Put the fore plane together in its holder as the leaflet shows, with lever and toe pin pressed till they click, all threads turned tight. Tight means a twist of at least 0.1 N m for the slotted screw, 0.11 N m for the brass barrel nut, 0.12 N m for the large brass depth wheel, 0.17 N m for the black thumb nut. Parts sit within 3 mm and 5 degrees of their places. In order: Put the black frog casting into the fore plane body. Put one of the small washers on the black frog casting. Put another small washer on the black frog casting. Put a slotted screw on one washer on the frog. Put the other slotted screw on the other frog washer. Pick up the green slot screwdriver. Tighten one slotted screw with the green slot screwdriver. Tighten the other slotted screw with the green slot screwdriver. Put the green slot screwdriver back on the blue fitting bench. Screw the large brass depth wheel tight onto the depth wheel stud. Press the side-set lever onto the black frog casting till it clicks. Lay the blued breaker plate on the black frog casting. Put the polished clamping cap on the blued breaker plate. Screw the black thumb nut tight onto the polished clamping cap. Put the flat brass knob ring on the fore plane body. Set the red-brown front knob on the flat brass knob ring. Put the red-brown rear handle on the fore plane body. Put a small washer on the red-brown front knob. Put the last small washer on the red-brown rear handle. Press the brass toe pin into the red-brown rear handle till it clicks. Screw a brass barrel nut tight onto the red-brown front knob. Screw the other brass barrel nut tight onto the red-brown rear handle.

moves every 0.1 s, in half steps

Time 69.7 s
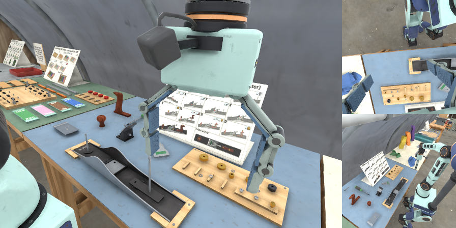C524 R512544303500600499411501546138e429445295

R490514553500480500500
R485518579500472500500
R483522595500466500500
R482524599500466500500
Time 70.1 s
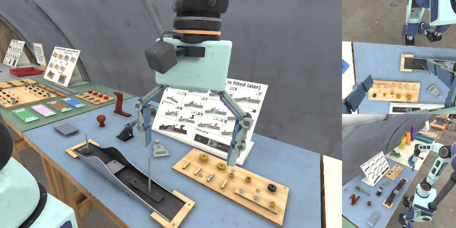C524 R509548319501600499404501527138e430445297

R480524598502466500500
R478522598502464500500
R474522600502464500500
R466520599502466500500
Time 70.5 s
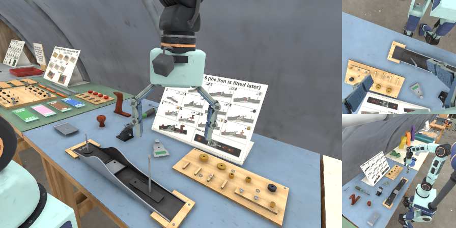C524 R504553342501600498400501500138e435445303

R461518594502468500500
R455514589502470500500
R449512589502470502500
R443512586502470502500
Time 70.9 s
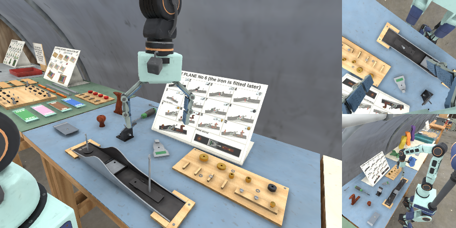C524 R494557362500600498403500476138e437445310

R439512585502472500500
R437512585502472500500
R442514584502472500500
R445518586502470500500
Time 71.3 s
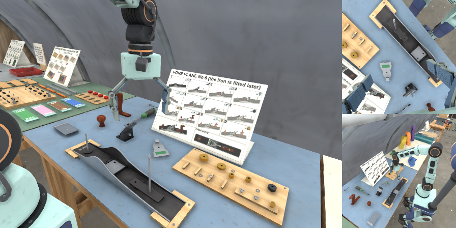C524 R482559379501600499409500458138e438446318

R445520586502470502500
R449522587502470502500
R453528589502468500500
R455530589502468500500
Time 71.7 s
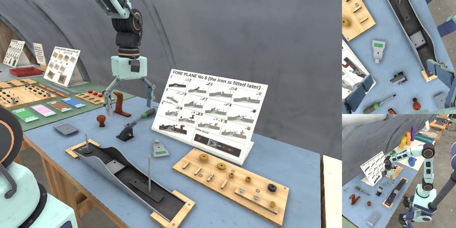C524 R470564398500600499422499437138e439450332

R458530586502468500500
R465526574504472500500
R473520557504478500500
R486512531502488500500
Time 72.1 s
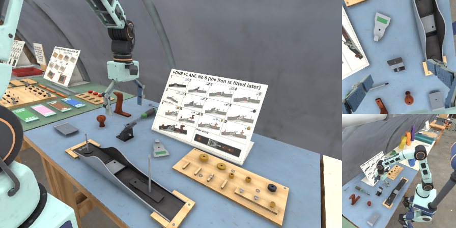C524 R460571417500600499439500420138e440455345

R495504509
hold
hold
R502500500
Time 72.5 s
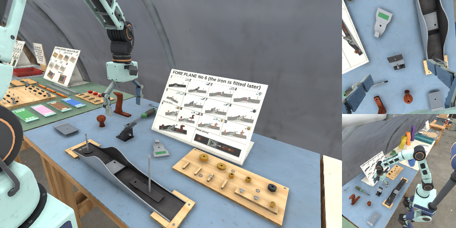C524 R460571418500600500441500420138e440456345

hold
hold
R502500500
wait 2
R503522506500500500460
R505544511500500500460
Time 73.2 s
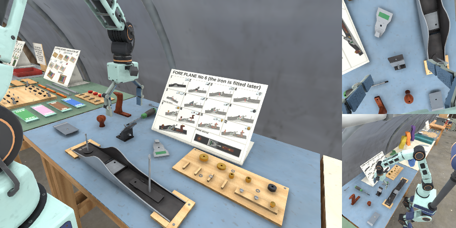C524 R460573419500600500440500420136e441456347

R503550508500500500460
R502544504500500500460
R502540500500500500465
R502538500
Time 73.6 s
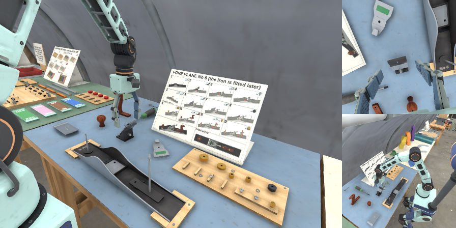C524 R461583420500600499441500420085e443460353

R500536500
R498532500
R500520500
R500506500
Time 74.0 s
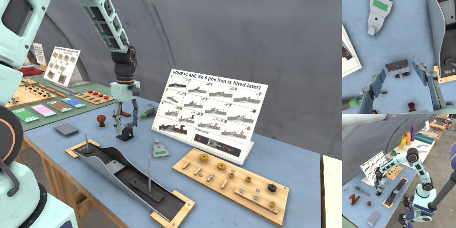C524 R461590420500600499441500420079e444463356

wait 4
R498500500
hold
hold
hold
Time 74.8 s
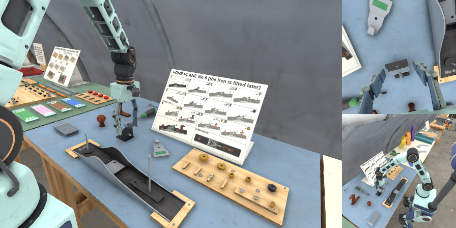C524 R460590420500600500441500420079e443462356

R500498500500502500460
R500498500500502500460
R500500500500500500460
R500500500500500500460
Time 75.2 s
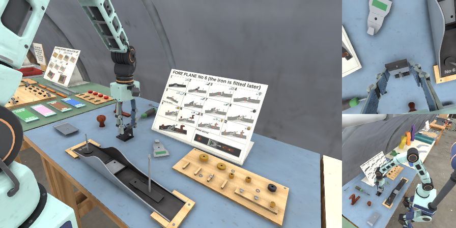C524 R460590420500600500440500420051e443462356

R500500500500500500460
R500500500500500500490
R500500500500500500490
R500500500500500500490
R500486500
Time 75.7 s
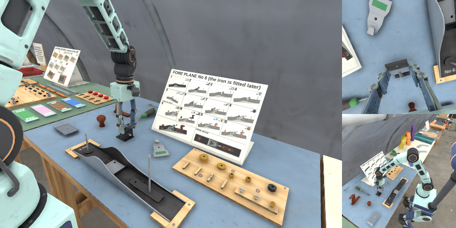C524 R460590420500600500440500420051e443462356

R500464500
R500432502502500500500
R500406500
R500432500
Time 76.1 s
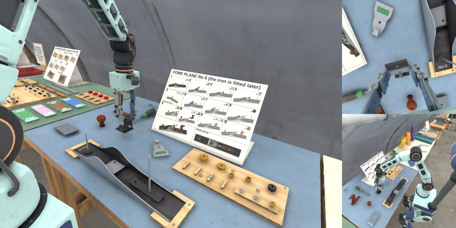C524 R460577420500600500440500420051e442458349

R500496502
R500530500
R500518500
hold
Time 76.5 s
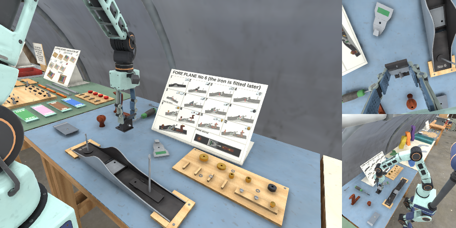C524 R461579420500600500440500420051e442458350

hold
B498498498
B492492490
R500496498 B484484481
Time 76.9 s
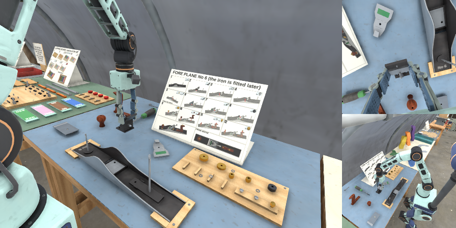C524 R461579420500600500440500420051e443458348

B477477472
B473473467
B471472466
B473473468
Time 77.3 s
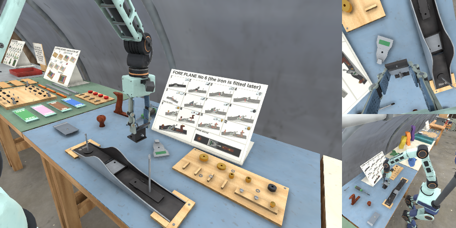C524 R478579399500600500432500427051e453458331

B477477472
B484484481
B492493491
hold
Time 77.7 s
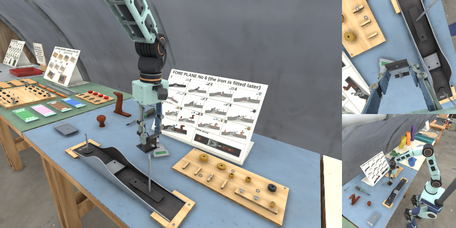C524 R488579385500600500427500431051e458458319

hold
hold
hold
hold
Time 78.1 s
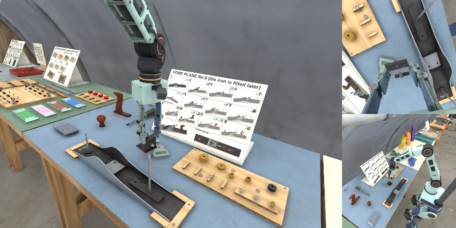C524 R487579386500600500428500431051e458458320

hold
R483480490500498500500
R464462480500494500500
R444456467500490500500
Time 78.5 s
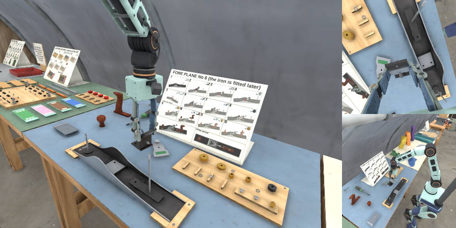C524 R482574383501600500430501429051e455456316

R432464462500490500500
R425476457500488502500
R423488455500488502500
R429504457498488502500
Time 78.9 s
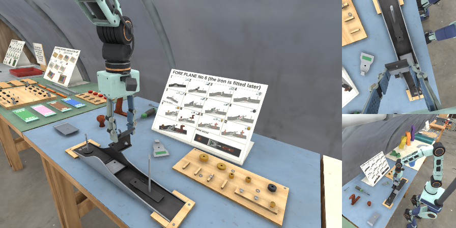C524 R466570373500600501436501423051e448450304

R440514465498490500500
R460524479498492500500
R483526490500496502500
R496516498
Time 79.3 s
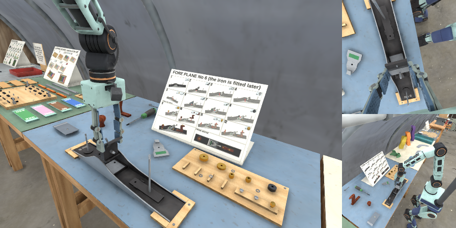C524 R459576369500600500440500420051e446449303

hold
hold
R511526495498500496500
R523548493
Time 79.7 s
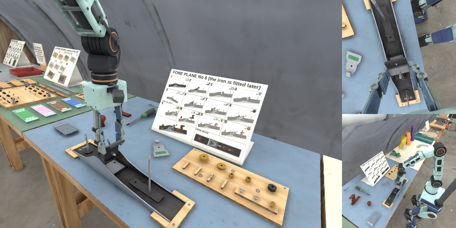C524 R460577369500600499440500420050e446449304

R523558497498502496500
R512560497497502494500
R506528499
R502510498
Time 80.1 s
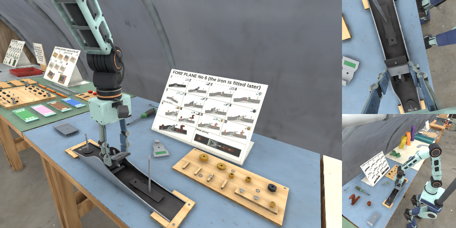C524 R463587368502600498440500420051e448452311

R502510498
hold
hold
R500498502500500500500
hold
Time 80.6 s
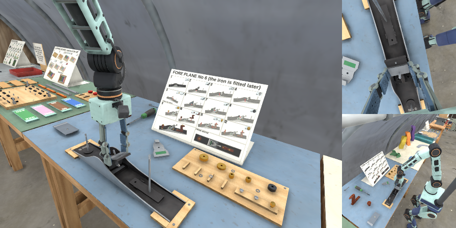C524 R463587369502600498440500420051e449452311

hold
hold
R500496500
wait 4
R500500500500500500511
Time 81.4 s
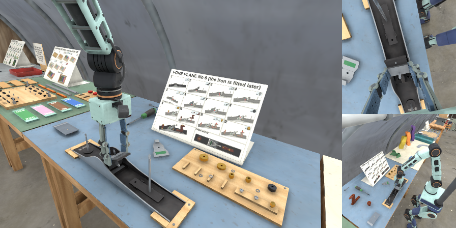C524 R463587369502600498440500420051e449452311

hold
hold
hold
hold
hold
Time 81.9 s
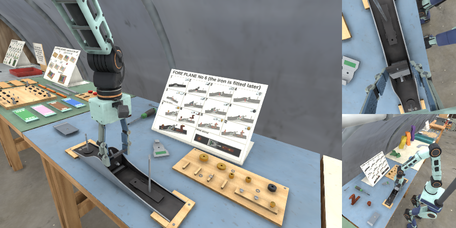C524 R463587369502600498440500420062e449452311

R500480498
R500458496
R495440493502508500500
R493436491500520500500
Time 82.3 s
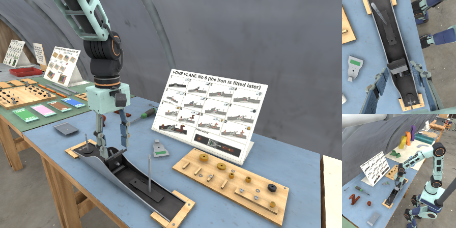C524 R462577368502600499436501423062e447450305

R511448491500536500500
R539468495500550500500
R570492502500554500500
R591512511500550500500
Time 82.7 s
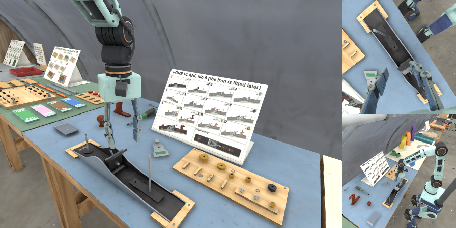C524 R473571367502600499413501451062e447449301

R599522514500550500500
R601522512502550500500
R602520506502550500500
R600522502502550498500
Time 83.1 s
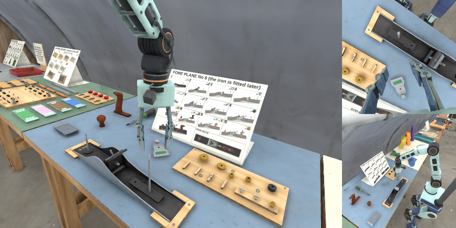C524 R496576369501600499401500488062e455453310

R601524498502550498500
R597524496500550500500
R600526490500552500500
R598526486502548498500
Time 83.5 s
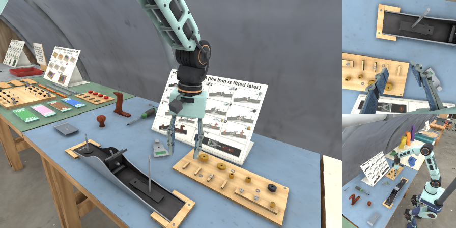C524 R518582368500600499404500526062e465460318

R599526482502550498500
R593526483500548498500
R576522487500540498500
R556516491502528498500
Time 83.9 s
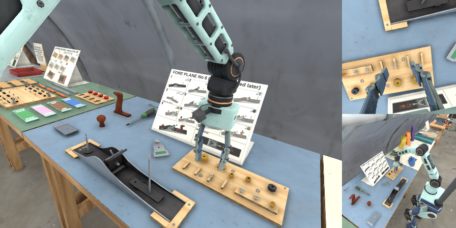C524 R535587365499600499416500554062e475467323

R529508493502514498500
R508502497
hold
R500498500500500500500
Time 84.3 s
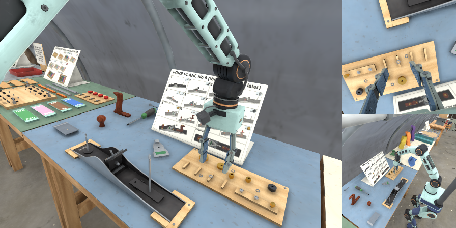C524 R538588364500600500419500559062e477469323

hold
hold
R496524498500500498460
R493546493500500498460
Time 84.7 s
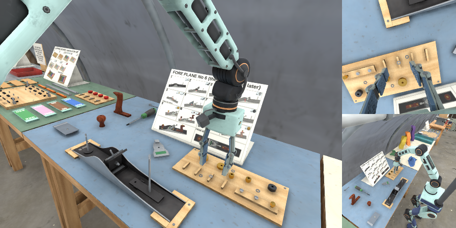C524 R538591363500600500420500559059e478469323

R493550493500500500460
R497540496500500500466
R498522500
hold
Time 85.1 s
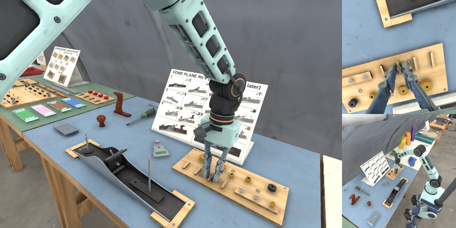C524 R537598363500600500420500559020e480472325

hold
hold
R500500500500500500488
hold
hold
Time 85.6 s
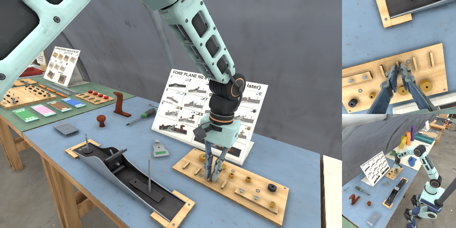C524 R537598363500600500420500559011e480472325

hold
R494486501
R483464504
R463444508498500498500e453468492
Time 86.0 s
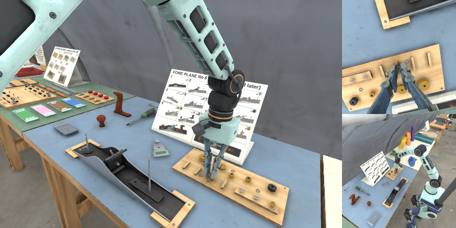C524 R536594363500600500420500559011e478470324

R440434515497500496500
R419434521495500495500
R413442520495500495500
R407456521495500495500
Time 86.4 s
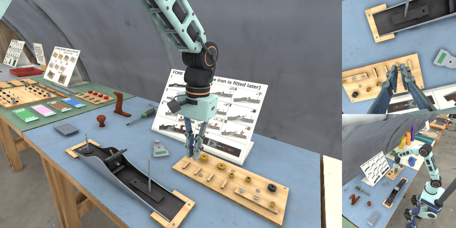C524 R522582366504600498420504559011e462460320

R400470524493500495500
R394484526493500495500
R396496526495500495500
R396500526495500495500
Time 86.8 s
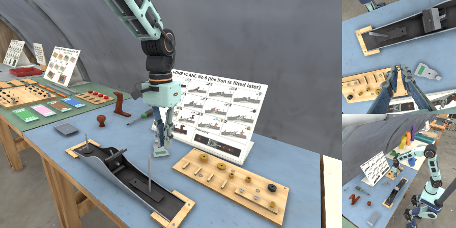C524 R500576372509599494420511559011e449456318

R396500526495500495500
R396500526495500495500
R392500523495500495500
R398504524495500495500
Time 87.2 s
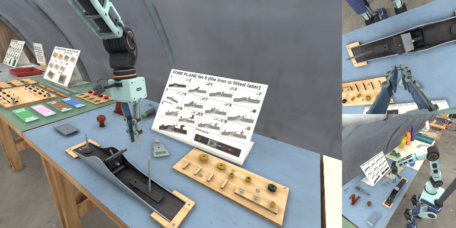C524 R473576378514598490421518559011e439455318

R402508525495500495500
R423520519497500496500
R459532509498500498500
R488532503
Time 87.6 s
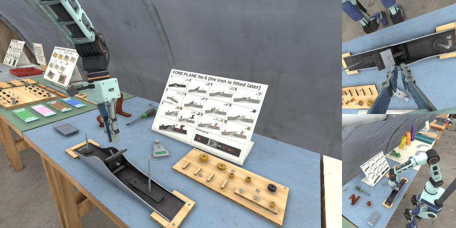C524 R457579382518597487422523558011e432458322

R498518500500500500500
hold
R500498500
hold
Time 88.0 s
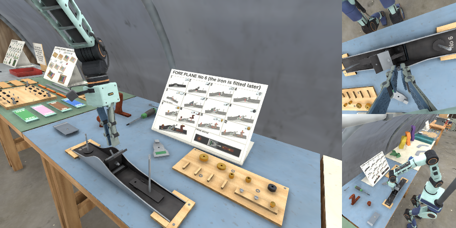C524 R457582382518597487422523558011e432459324

R492500499
R480500498500498500500
R478508495
R493526495
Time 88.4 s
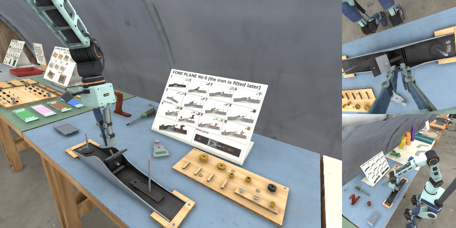C524 R453584381519597487421523557011e430459323

R505540495
R509544495
R509540495
R507530495
